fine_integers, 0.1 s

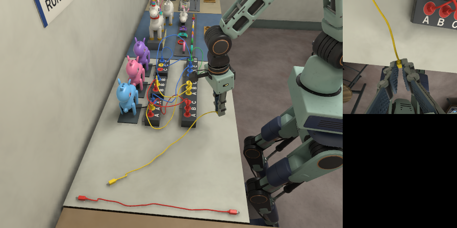R 365 126 138, -16 -8 -98, 48 -87 -1, 11. Base. Camera 419 800 749, 13 -70 -70, -98 -19 1
36511,12595,13767,29955,7761,-2745,1071,0,0,0

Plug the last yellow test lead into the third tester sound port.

37948,6450,14014,29919,8919,-1082,0,-10,3,0
